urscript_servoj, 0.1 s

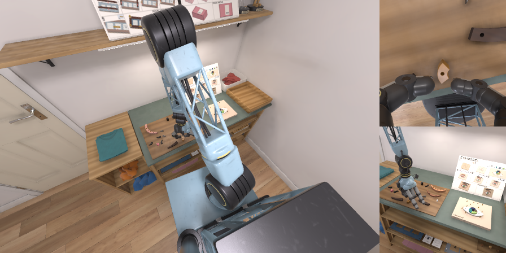R joints -16 38 -13 133 38 13 69, 516 40 51, 0 0 -100, -18 -98 0, 21, tips 0 -23 158, 30 123 159, 0 21 160, -30 125 157. Torso joints 522. Camera 8 177 904, 55 -21 -81, -36 -93 0
servoj([-0.2878, 0.6605, -0.2234, 2.3200, 0.6614, 0.2195, 1.2124])
rq_move(220)
set_thumb([0.000, -0.023, 0.158])
set_index([0.030, 0.123, 0.159])
set_middle([0.000, 0.021, 0.160])
set_ring([-0.030, 0.125, 0.157])
set_torso([0.522])

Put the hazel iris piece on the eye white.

servoj([-0.2555, 0.6845, -0.1893, 2.3141, 0.6769, 0.1975, 1.1978])
set_index([0.030, 0.126, 0.156])
set_ring([-0.030, 0.125, 0.156])
